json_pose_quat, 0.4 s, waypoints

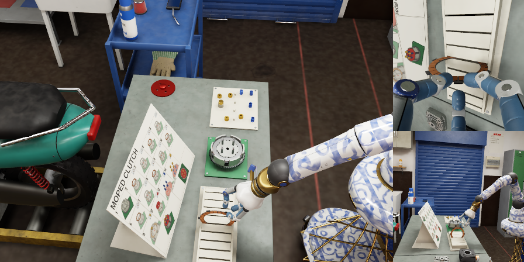R 656 44 134, 48 -12 -87, -61 67 -43, 17, tips 0 -17 147, 14 8 147, -14 9 147. Base. Camera 835 617 1212, -9 -64 -76, -99 15 -1
{"arm": {"position": [0.656, 0.044, 0.134], "rotation": [0.203, -0.375, 0.891, -0.154], "gripper": 0.017, "thumb": [0.000, -0.017, 0.147], "index": [0.014, 0.008, 0.147], "middle": [-0.014, 0.009, 0.147]}, "base": [0.000, 0.000, 0.000]}

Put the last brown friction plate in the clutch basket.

{"arm": {"position": [0.665, 0.043, 0.117], "rotation": [0.205, -0.374, 0.891, -0.156], "gripper": 0.018, "index": [0.015, 0.008, 0.147], "middle": [-0.015, 0.009, 0.147]}}
